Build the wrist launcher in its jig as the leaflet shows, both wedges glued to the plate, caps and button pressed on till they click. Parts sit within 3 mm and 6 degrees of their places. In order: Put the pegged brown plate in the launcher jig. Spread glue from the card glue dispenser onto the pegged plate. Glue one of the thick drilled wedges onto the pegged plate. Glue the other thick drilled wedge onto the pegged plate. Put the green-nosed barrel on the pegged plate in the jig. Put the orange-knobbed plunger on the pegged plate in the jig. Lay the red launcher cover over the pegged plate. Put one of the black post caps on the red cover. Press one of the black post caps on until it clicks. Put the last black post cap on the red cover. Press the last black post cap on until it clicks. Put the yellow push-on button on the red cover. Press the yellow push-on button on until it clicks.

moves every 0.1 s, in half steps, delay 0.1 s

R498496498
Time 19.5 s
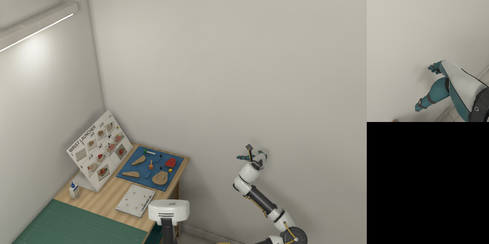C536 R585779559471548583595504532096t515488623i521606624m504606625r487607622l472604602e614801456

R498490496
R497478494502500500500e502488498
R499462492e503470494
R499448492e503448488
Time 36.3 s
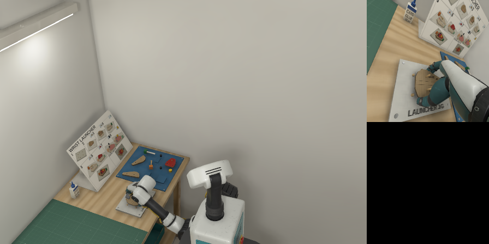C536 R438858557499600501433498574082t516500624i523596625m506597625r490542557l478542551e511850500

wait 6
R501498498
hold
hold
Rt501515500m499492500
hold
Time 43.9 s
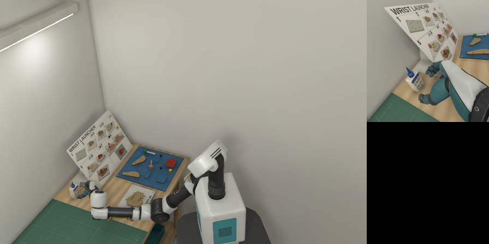C536 R366849565424559525530499595060t515509624i524584625m506584626r490540566l479539560e472837524

R489504506
R498498501
hold
hold
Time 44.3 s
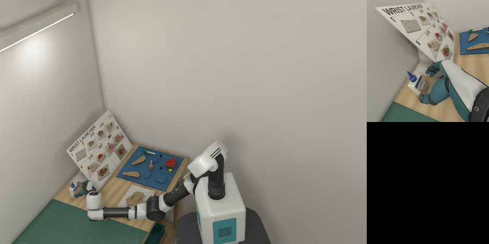C536 R363850567423557528534500594060t515509624i524584625m506584626r490540566l479539560e470836524

hold
R487508503500504500500
R471520508500508500500
R463524512
R468522511
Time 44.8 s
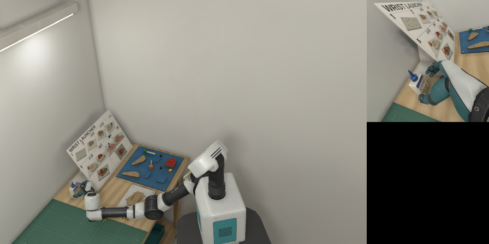C536 R360852568424557530537500593060t515509624i524584625m506584626r490540566l479539560e467832523

R478514508
R488506504t500505500i500495500m500495500
R496500501
R499498498t500505500i500495500m500495500
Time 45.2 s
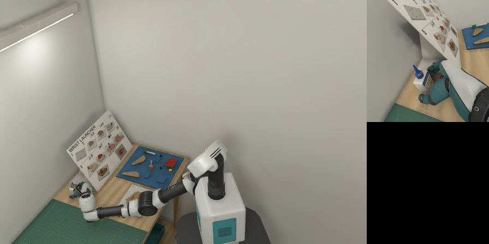C536 R355857570424557531538500593058t515510624i524583625m506583626r490540566l479539560e461826523

Rt500504500i500495500m500494500
Rt500504500i500495500m500494500
Rt500504500i500495500m500494500
Rt500504500i500495500m500494500
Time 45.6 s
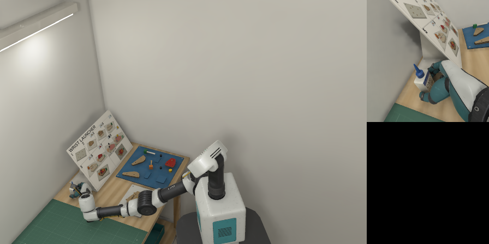C536 R354857570424557531537500593043t515517625i524575625m506574626r490540566l479539560e460825523

Rt500499500i500495500m500499499
Rt500501500i500499500m500498499
Rt500507499i500499500m500497499r500500499l500500499
Rt501512498i499498499m500495499r500500497l501500497
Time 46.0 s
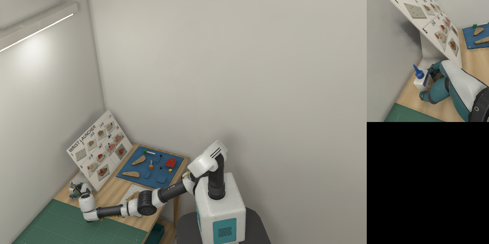C536 R354857570424557530537500593041t515516625i524573625m506572625r490540566l478539560e460825523

Rt501514498i499496499m500494499
Rt501512498i499495499r500500497l501501497
Rt500512498i500494499m500492498r500500497l501500497
Rr500500497
R503492500r500500497l500500498
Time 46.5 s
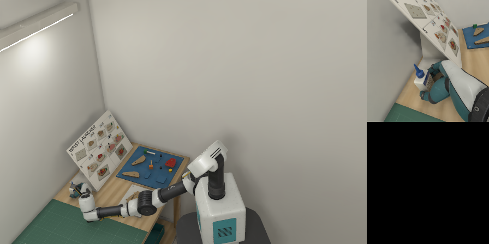C536 R354857570424557530537500593039t515518624i524573625m506572626r490540562l479540555e460825523

R503470500
R506446498t501512498m500493498r500501497l500500498
R524428491
R543424483l500501498
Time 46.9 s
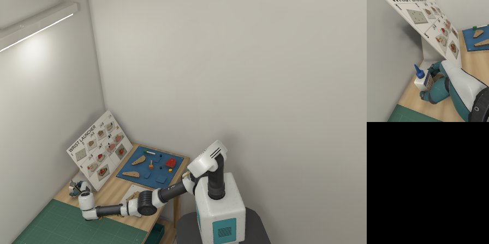C536 R355852570424557530537500593039t515518624i524572625m506572626r490540559l479540554e461826524

R561430476502500499500r499501498
R581448470503498497500
R594468467503494495500
R594480476503482482500r500502499l500501499
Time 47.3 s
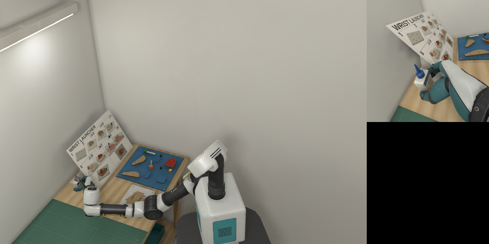C536 R366840565424558530537499593039t515518624i524572625m506572626r490541557l479541552e469835523

R581482491506468467500
R562486504510458456500
R543492512511454453500
R531494516512452451500
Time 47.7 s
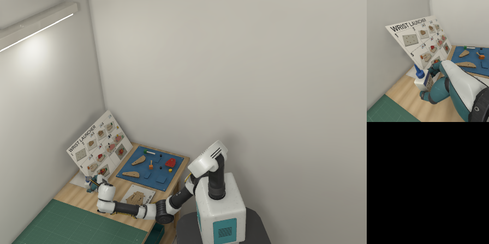C536 R382837562432571518517491598039t515518624i524572625m506572626r490543556l478542551e481844526

R528494516512452451500
R529494513511452453500
R529494513511452453500
R529494513512452451500
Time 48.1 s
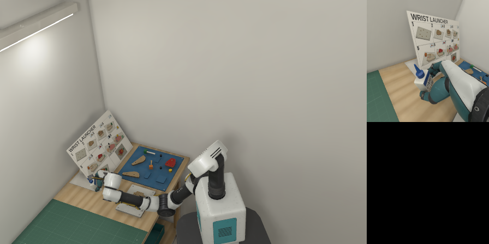C536 R390838565460592503474485595039t515518624i524572625m506572626r490543556l478542551e482843539

R529494513512454451500
R530496512516454453500
R532496510520454455500
R532498508526452459500
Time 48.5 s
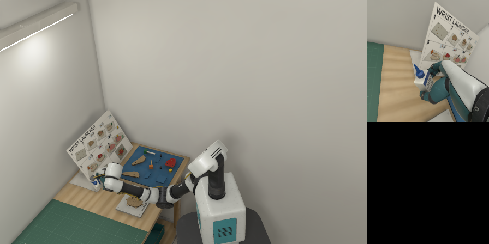C536 R397838568492600504440492580039t515518624i524572625m506572626r490543556l478542551e480839546

R532496508529452463500
R535498508533452468500
R536500507539452471500
R538502505542452476500
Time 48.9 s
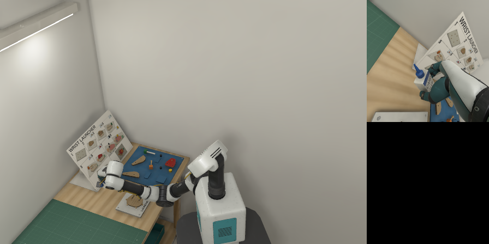C536 R403838570511597522418496558039t515518624i524572625m506572626r490543556l478542551e481840546

R537502504543452480500
R538502505546452486500
R539504504546452491500
R541504506548452492500
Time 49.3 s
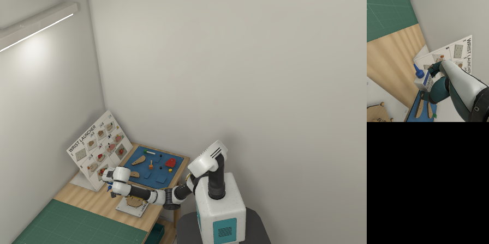C536 R411839573510581558402497521039t515518624i524572625m506572626r490543556l478542551e495847547

R541504506548454492500
R539504507549454494500
R540504508547454495500
R540506511546454493500
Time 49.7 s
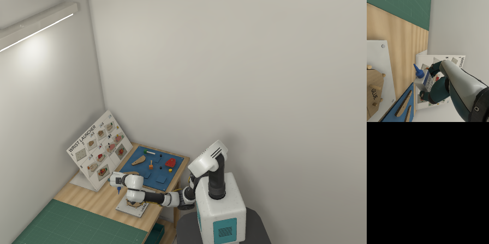C536 R418840575490556582401501487039t516518624i524572625m506572626r490543556l478542551e515850554

R540506511546454493500
R536506509543456493500
R531506506536464494500
R520514502525476495500
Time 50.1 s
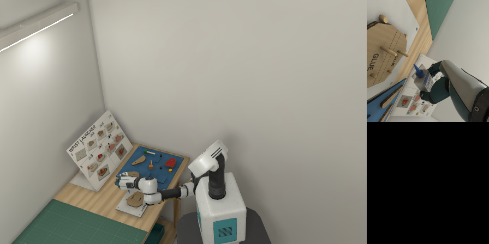C536 R425840578465530589410515460039t516518624i524572625m506572626r490543556l478542551e535837575

R510522500512488498500
R502518499
hold
R500498497500500500500
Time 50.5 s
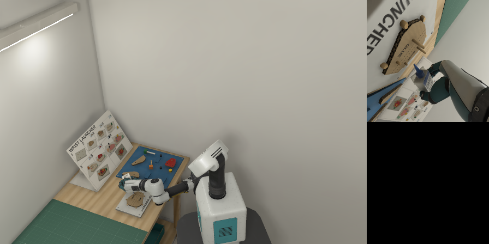C536 R427844578458524588414520454039t516518624i524572625m506572626r490543556l478542551e539834578

hold
hold
hold
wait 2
R497498497
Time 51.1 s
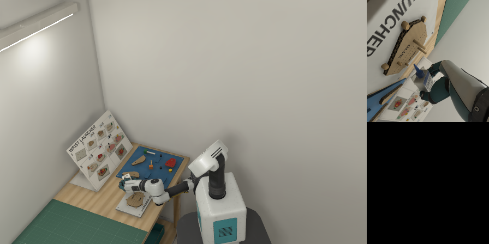C536 R427844578458524588414520454039t516518624i524572625m506572626r490543556l478542551e539833578

hold
R497498497
hold
hold
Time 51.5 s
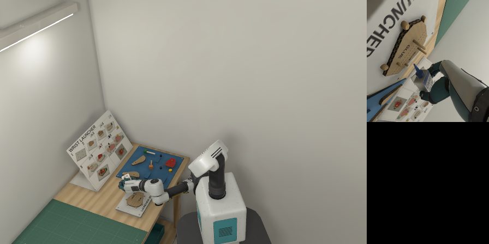C536 R427844578458524588414520454039t516518624i524572625m506572626r490543556l478542551e538834577

R500502497
R500510497
R499512498
R497512497
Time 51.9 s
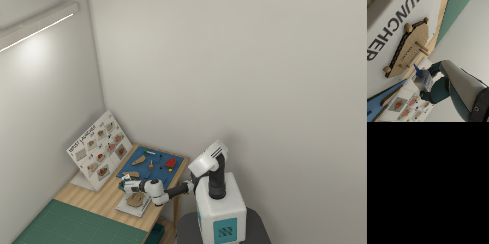C536 R427846578458524588414520454039t516518624i524572625m506572626r490543556l478542551e539836575

R498506494500498500500
R498500491
R498496488
R496496485
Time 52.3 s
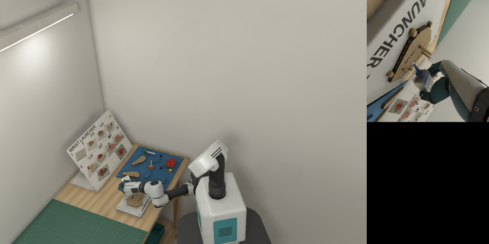C536 R426847577458524587414520453039t516518624i524572625m506572626r490543556l478542551e539837574

R496498485
R496496485
R496498485
R496496485
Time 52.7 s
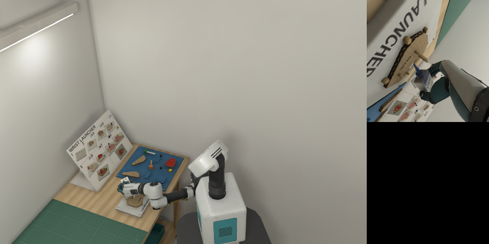C536 R425847575458524587414520453039t516518624i524572625m506572626r490543556l478542551e539842568

R497490487
R504486486
R530488480
R555494476
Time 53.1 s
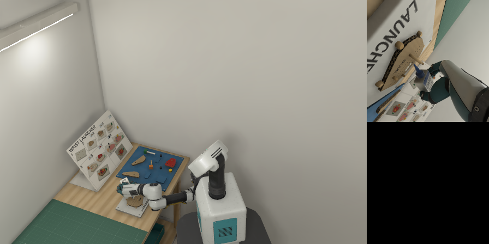C536 R425846572458524587414520453039t516518624i524572625m506572626r490543556l478542551e538845563

R552502478
R533508486
R513506497
R504502505
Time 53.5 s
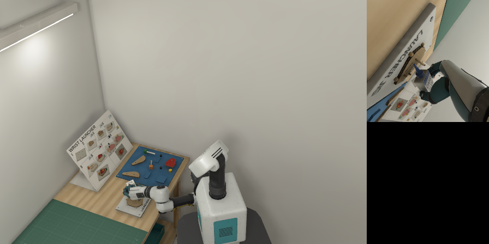C536 R434847569458524587414519453039t516518624i524572625m506572626r490543556l478542551e548844560

R502498509
R503498510
R506496511
R506498511
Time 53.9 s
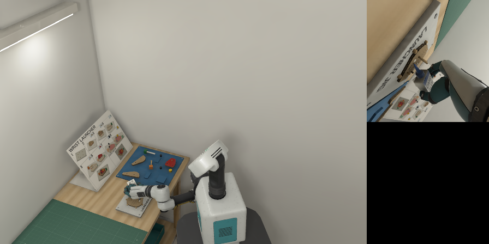C536 R435847571458524587414520453039t516518624i524572625m506572626r490543556l478542551e548841565

R505496509
R505496509
R502486506
R503480503
